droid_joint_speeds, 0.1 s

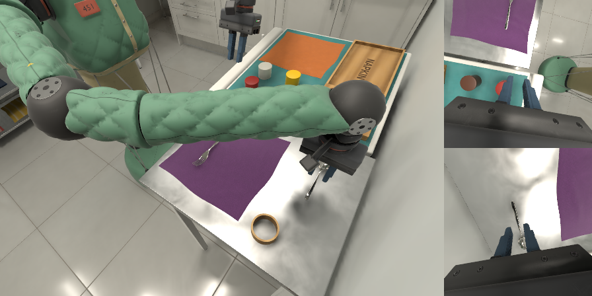R joints 84 12 -85 53 -97 89 127, 1014 -12 55, -1 0 -100, -100 -8 1, 24. L joints 78 54 -74 125 -87 80 -15, 635 141 152, 3 -34 -94, -100 -8 0, 22. Torso joints 634. Camera 1054 -333 532, -46 39 -80, 74 66 -10

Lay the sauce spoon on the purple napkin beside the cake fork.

[-0.11, -0.03, -0.03, -0.09, -0.04, -0.16, -0.05, 0.78, 0.00, 0.00, 0.00, -0.01, 0.00, 0.00, -0.01, 0.80, 0.002]
